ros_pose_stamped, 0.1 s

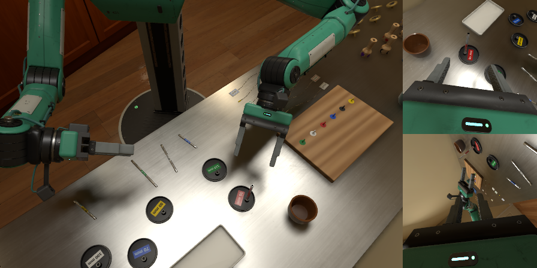R 650 94 190, -21 91 -35, -35 -40 -84, 30. L 585 376 95, 74 -19 -64, -24 -97 0, 79. Camera 927 276 696, -55 -5 -83, -9 100 0
right_pose: {position: {x: 0.6502, y: 0.0940, z: 0.1899}, orientation: {x: -0.816, y: 0.091, z: 0.190, w: 0.539}}
right_gripper: {position: 0.0301}
left_pose: {position: {x: 0.5847, y: 0.3762, z: 0.0954}, orientation: {x: 0.899, y: -0.111, z: 0.420, w: 0.052}}
left_gripper: {position: 0.0786}

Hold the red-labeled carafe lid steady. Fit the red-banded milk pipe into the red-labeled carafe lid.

right_pose: {position: {x: 0.6507, y: 0.0941, z: 0.1899}, orientation: {x: -0.815, y: 0.091, z: 0.189, w: 0.539}}
left_pose: {position: {x: 0.5759, y: 0.3780, z: 0.1036}, orientation: {x: 0.900, y: -0.111, z: 0.419, w: 0.053}}
